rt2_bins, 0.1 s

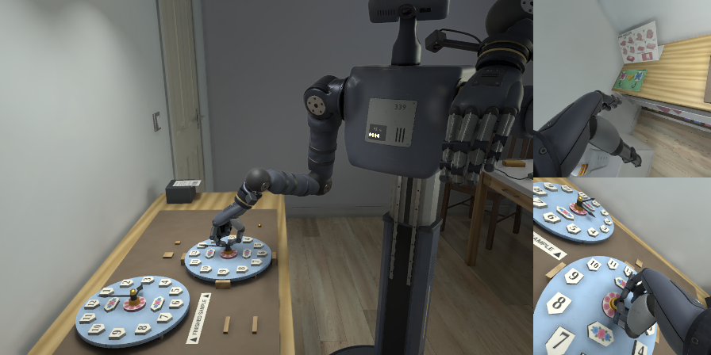R 361 -370 67, 2 7 -100, 67 -74 -4, 3, tips 18 34 107, 18 58 108, 6 45 63, -10 43 56, -22 42 51. L 475 268 456, 0 0 -100, -100 0 0, 96, tips 15 12 123, 21 -106 124, 4 -106 125, -12 -107 122, -28 -104 102. Base. Camera 1042 403 607, -71 -64 -30, -66 75 -2

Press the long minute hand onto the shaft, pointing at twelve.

0 128 128 126 128 128 128 255 128 128 128 128 128 128 128 128 128 128 128 128 128 128 128 128 128 128 128 128 128 0 128 128 128 128 128 128 128 128 128 128 128 128 128 128 128 128 128 128
